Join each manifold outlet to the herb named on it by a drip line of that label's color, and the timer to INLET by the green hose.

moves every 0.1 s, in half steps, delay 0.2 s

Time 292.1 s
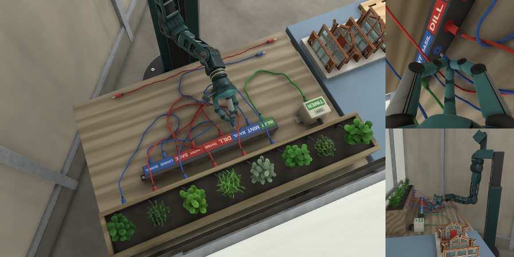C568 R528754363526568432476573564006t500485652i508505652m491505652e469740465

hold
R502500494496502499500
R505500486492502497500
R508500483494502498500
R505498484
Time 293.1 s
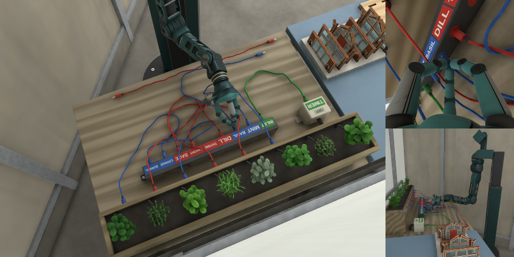C568 R529754358526566429477575562006t500485652i508505652m491505652e471740462

hold
R504498491
R505498484
R506498479
R508498476
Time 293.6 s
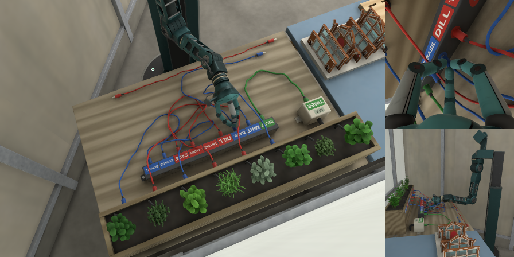C568 R529754358526566429477575562006t500485652i508505652m491505652e472740462

R509500474
R507498478
R507498478
R506498479
R503498490
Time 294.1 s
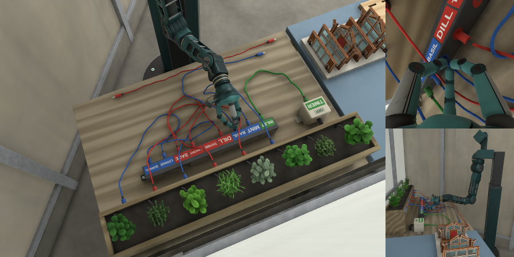C568 R530754356526567430477575563006t500485652i508505652m491505652e473740460

R500498500
R499500504
R497500508
hold
hold
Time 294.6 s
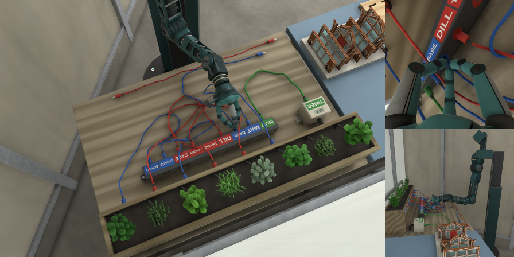C568 R530754357526566429477575562006t500485652i508505652m491505652e472740461

R499500504
hold
R500500503t500499500i507504501m495503500
R501500498t500497500i509505501m492504500
R503498492i510506501m492505500
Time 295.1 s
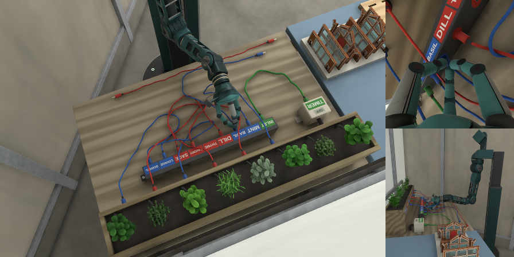C568 R530754357526566429478576562006t500485652i508504652m491505652e472740461

R501494496i506504501m495503501
R496488505i501501500m499501500
R486480522m501499500
R472468534500504500500i498499500
R451454541500514500500
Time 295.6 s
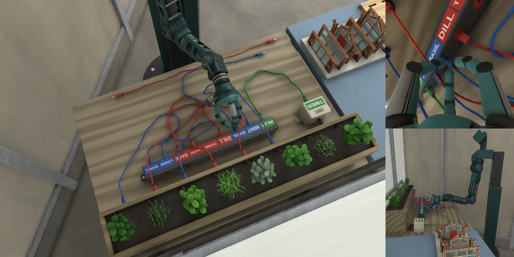C568 R530753357526566429477575562021t500483652i517510653m484509652e472740461

R432444539500524500500
R415442536501536498500
R403444532503544500500
R393458534503552500500
R388478541502556501500
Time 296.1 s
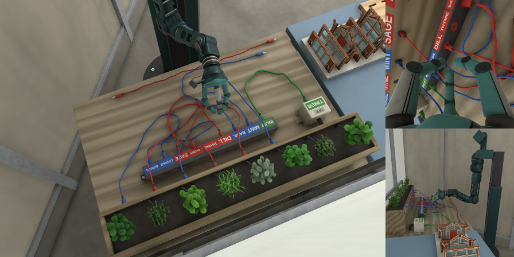C568 R513740366512566426490575565018t500483652i515509653m485509652e467740468

R389498546502558501500
R394506547503560500500
R396512547503560500500
R398514548502560501500
R395516548502560501500
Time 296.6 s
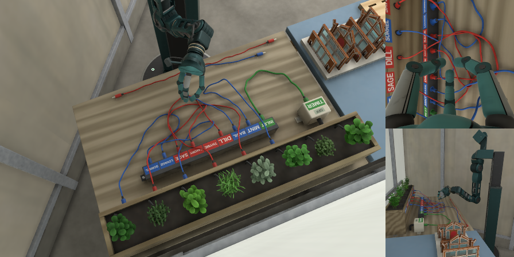C568 R485736377477568430523574564018t500483652i515509653m485509652e463740473

R394516547503560500500
R390520545503558500500
R389526543502556501500
R392532539502552501500
R399534534502544501500
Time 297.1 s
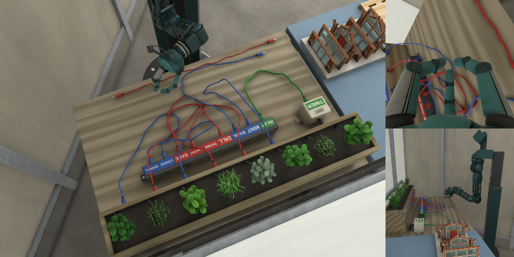C568 R457741390447569450552572546018t500483652i515509653m485509652e461740475

R411534528502534501500
R425530523502526501500
R438526518502516501500
R452520514500510500500
R474510508
